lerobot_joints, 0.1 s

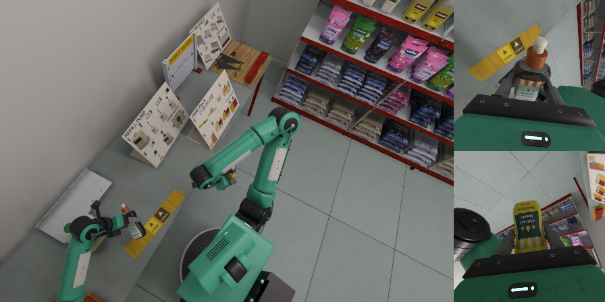R joints 160 44 -124 139 -38 115 7, 253 -303 1204, -28 -60 -75, 91 -41 -1, 63. L joints 73 37 -49 112 -68 99 41, 469 96 1112, -26 -48 -84, -52 -66 54, 63. Torso joints 613. Base. Camera 145 34 2143, 18 -41 -90, -80 -59 10
{"right_j1.pos": 159.9, "right_j2.pos": 44.2, "right_j3.pos": -124.0, "right_j4.pos": 138.6, "right_j5.pos": -37.6, "right_j6.pos": 115.1, "right_j7.pos": 6.9, "right_grip.pos": 58, "left_j1.pos": 73.0, "left_j2.pos": 37.1, "left_j3.pos": -49.4, "left_j4.pos": 111.5, "left_j5.pos": -67.7, "left_j6.pos": 99.2, "left_j7.pos": 41.4, "left_grip.pos": 58, "t1.pos": 612.9, "forward.pos": 0.0, "left.pos": 0.0, "turn_left.pos": 0.0}

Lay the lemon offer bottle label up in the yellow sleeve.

{"right_j1.pos": 160.0, "right_j2.pos": 44.2, "right_j3.pos": -124.0, "right_j4.pos": 138.6, "right_j5.pos": -37.6, "right_j6.pos": 115.2, "right_j7.pos": 6.8, "right_grip.pos": 55, "left_j1.pos": 75.8, "left_j2.pos": 31.1, "left_j3.pos": -57.3, "left_j4.pos": 108.9, "left_j5.pos": -70.2, "left_j6.pos": 100.4, "left_j7.pos": 54.7, "left_grip.pos": 55, "t1.pos": 612.8, "forward.pos": 0.0, "left.pos": 0.2, "turn_left.pos": 0.0}
